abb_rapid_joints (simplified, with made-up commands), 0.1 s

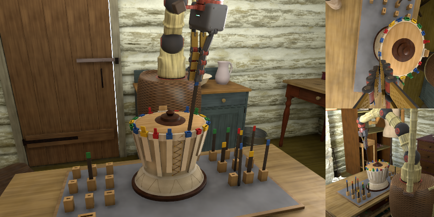R joints 22 30 17 63 -5 79 -107, 645 -273 446, -17 -1 -99, -98 8 17, 2. Torso joints 410. Base. Camera 1141 -642 551, -84 44 -32, 47 88 0
MoveAbsJ [22.2,30.2,17.0,62.9,-4.5,78.6,-106.6], v10, fine, tool0;
g_MoveTo 1.6;
Set_torso [409.6];
Set_base [0.0,0.0,0.0];

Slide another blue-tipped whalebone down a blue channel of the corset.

MoveAbsJ [22.0,30.5,17.1,62.8,-5.0,78.2,-106.2], v40, fine, tool0;
g_MoveTo 0.0;
Set_base [-0.1,-0.1,0.0];
